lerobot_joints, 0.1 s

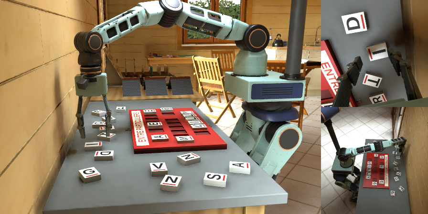R joints -3 70 43 55 -43 70 -52, 641 241 50, -2 0 -100, 100 3 -2, 66. Torso joints 370. Base. Camera 550 1231 359, -12 -97 -23, -99 12 0
{"j1.pos": -3.1, "j2.pos": 69.7, "j3.pos": 43.3, "j4.pos": 55.1, "j5.pos": -42.9, "j6.pos": 69.6, "j7.pos": -52.0, "grip.pos": 48, "t1.pos": 370.2, "forward.pos": 0.0, "left.pos": 0.0, "turn_left.pos": 0.0}

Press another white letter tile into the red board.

{"j1.pos": -4.5, "j2.pos": 71.2, "j3.pos": 42.8, "j4.pos": 52.3, "j5.pos": -43.5, "j6.pos": 69.5, "j7.pos": -52.8, "grip.pos": 48, "t1.pos": 370.3, "forward.pos": 0.0, "left.pos": 0.2, "turn_left.pos": 0.0}
